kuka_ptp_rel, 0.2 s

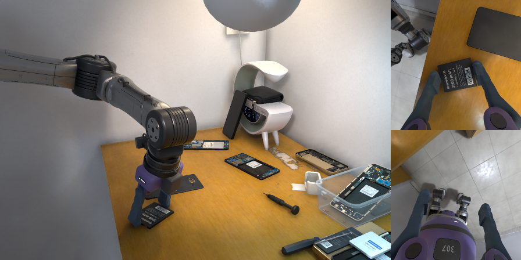R joints 99 6 -85 86 -82 97 -99, 443 37 226, 0 0 -100, 0 -100 0, 100. L joints 61 58 -71 88 80 -104 15, 435 411 18, -35 9 -93, 24 97 0, 68. Torso joints 155. Camera 786 -67 407, -42 84 -35, 90 44 -3

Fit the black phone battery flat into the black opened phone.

R: PTP_REL {A1 0.01, A2 0.02, A3 0.01, A4 0.05, A5 0.01, A6 0.00, A7 0.03}
L: PTP_REL {A1 0.01, A2 0.02, A3 0.01, A4 0.06, A5 0.01, A6 -0.01, A7 0.03}
L: GRIP(64.0)
